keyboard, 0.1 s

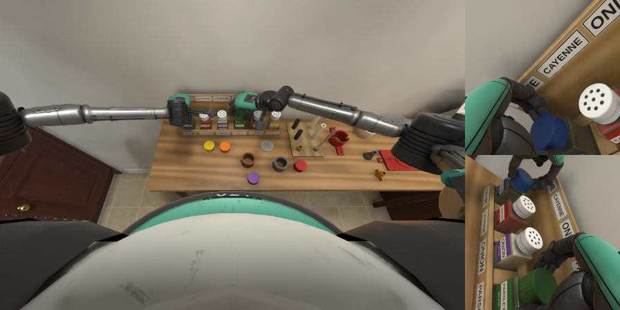R 32 516 445, -10 96 25, -87 -21 45, 40, tips 14 19 124, 25 73 125, 7 75 125, -10 41 57, -22 41 52. L -197 513 449, -22 95 20, 8 22 -97, 41, tips 15 -19 124, 23 -74 125, 6 -76 125, -10 -41 57, -21 -41 52. Base. Head 0 63. Camera 1433, 0 90 44, 100 0 0

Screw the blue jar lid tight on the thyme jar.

R> e6 x15 L> e6 x15 thumb 0 2 1 index 0 -1 1 middle 0 -1 1
